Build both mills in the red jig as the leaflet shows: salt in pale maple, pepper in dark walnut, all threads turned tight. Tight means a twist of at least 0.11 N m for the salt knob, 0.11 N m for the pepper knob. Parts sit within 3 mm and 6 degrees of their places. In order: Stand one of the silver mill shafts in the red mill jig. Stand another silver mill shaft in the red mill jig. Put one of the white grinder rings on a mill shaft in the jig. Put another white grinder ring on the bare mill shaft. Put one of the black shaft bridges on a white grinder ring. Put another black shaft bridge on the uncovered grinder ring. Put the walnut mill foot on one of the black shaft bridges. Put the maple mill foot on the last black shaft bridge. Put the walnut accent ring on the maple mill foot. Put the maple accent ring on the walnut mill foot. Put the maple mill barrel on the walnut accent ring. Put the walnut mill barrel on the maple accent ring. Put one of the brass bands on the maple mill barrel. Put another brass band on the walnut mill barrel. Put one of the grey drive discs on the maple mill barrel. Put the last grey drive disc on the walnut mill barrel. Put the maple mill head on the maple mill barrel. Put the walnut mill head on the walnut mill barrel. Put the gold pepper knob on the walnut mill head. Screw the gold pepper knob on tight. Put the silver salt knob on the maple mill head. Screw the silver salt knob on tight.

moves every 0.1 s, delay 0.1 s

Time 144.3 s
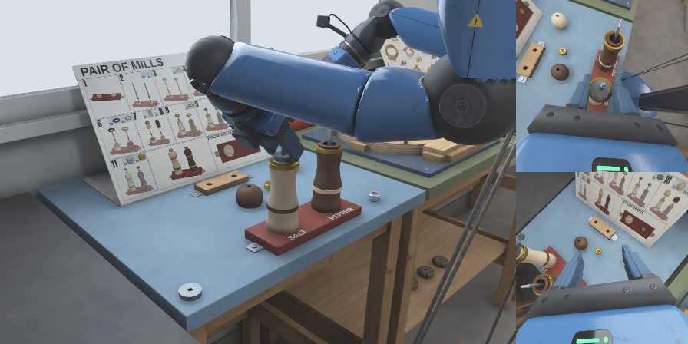C522 R523560498429571498497500600070e624526445 L512567441546571554576500435054e553526366

hold
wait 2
R498508506500500500510 L495496493
R496518512 L489493486
R493526518 L484493482
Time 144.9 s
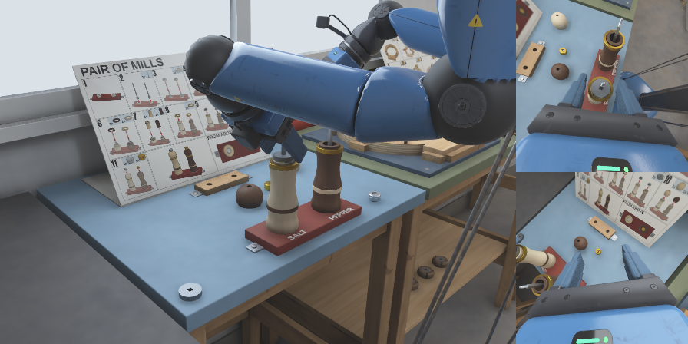C522 R523563499429571498497500600070e622526447 L511566439546571554576501435055e552526366

R492532522 L482496480500501500503
R492535525 L480506479
R492537526 L479518478500502500500
R493535525 L478525475500503500500
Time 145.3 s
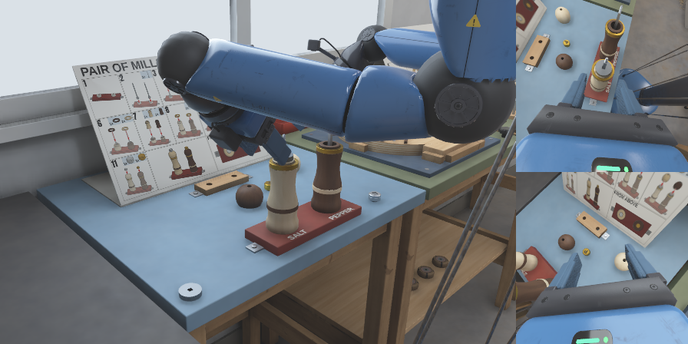C522 R519577509429571497496500600080e615524456 L503567430546570554575501434055e549526368

R494532523 L476528472499503500500
R496525517 L474529470499504500500
R498517512 L474529469500504500500
R499508506 L475528468500503500500
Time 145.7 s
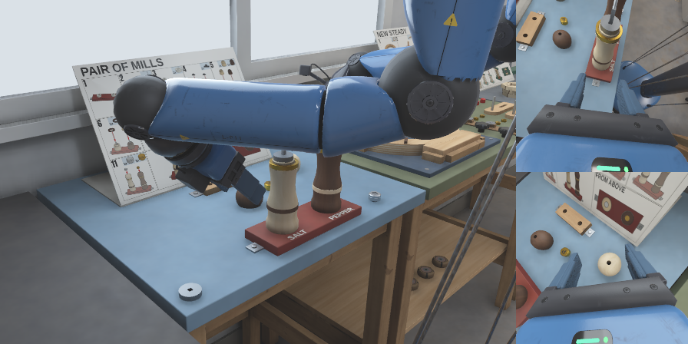C522 R517590518429571497497501600080e608520465 L491580418550570552572500430058e538525370

L476527467499504501500
L477526468499504501500
L479523471499503501500
L484517477498502501500
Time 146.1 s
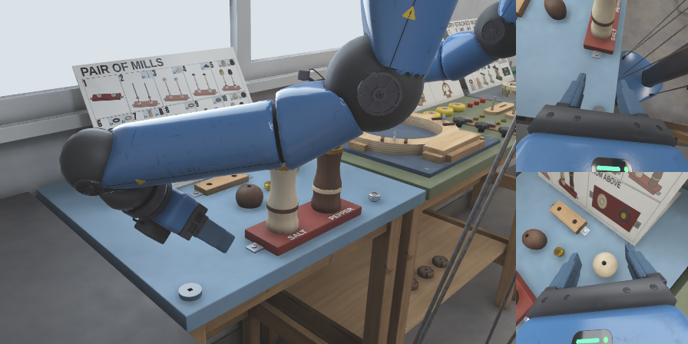C522 R517591519429571498497500600080e608520465 L481591404552570549568501427058e524522370

R500500500 L489512484498502501500
L494506492
hold
hold
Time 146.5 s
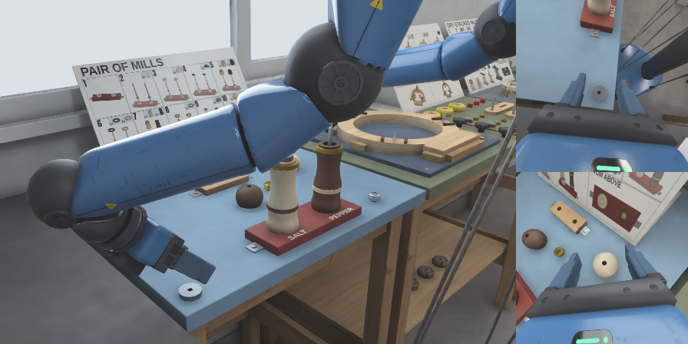C522 R517591519429571498497500600080e608520465 L477596398553571547566500425058e518521369

L501500500
L501502500
L500510500
L499518500
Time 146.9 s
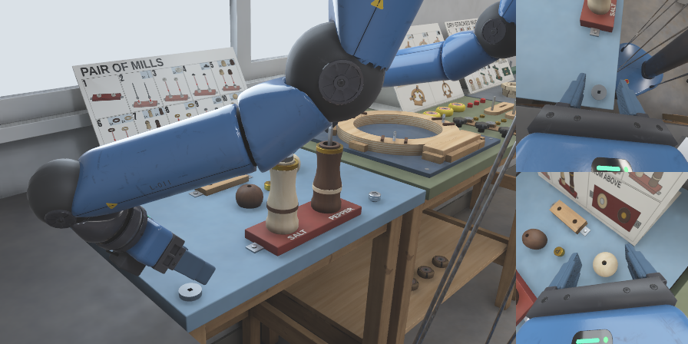C522 R517591519429571498497500600080e608520465 L477597398553571547566500425058e518520369

L500518500
L500514500500500500460
L500508500500500500460
L500502499500500501460
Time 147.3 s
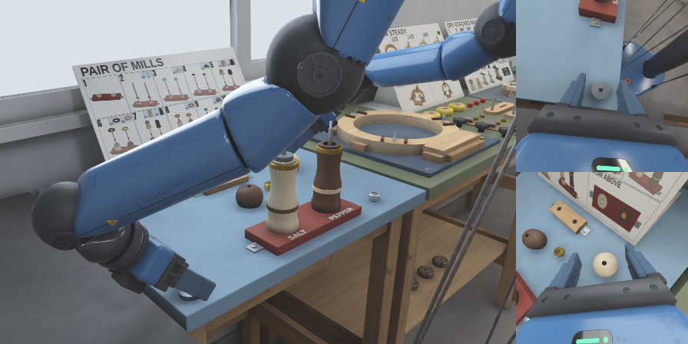C522 R517591519429571498497500600080e608520465 L477604398553570547566500425058e512518369

L500500499500500501460
L501500500500500500460
hold
hold
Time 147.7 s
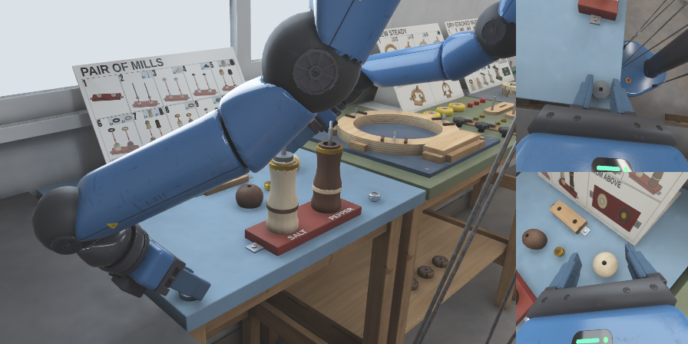C522 R517591519429571498497500600080e608520465 L477604398553571547566500425033e513519369

hold
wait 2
L500496502
L501492504
L503489508
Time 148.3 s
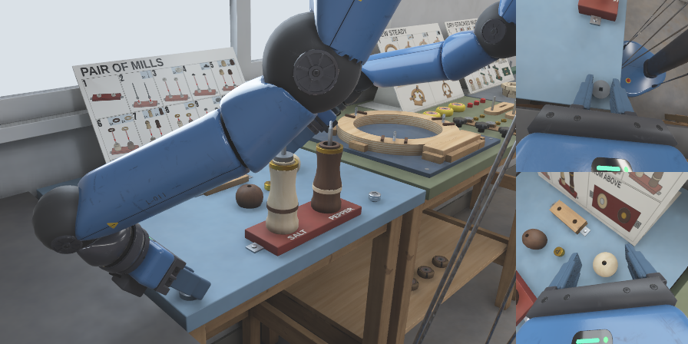C522 R517591519429571498497500600080e608520465 L477603399553571547566500425033e515519369

L505486514
L507482521
L509479526
L511476532
